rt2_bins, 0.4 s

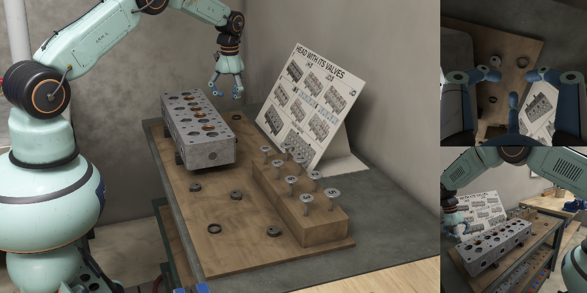R 550 330 98, -2 0 -100, 96 -29 -2, 43, tips 0 -30 132, 25 15 132, -26 15 132. Base. Camera 147 -1128 681, 21 86 -45, 97 -26 -4

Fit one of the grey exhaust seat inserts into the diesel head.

0 142 131 92 127 128 106 177 128 128 128 128 128 128 128 128 128 128 128 128
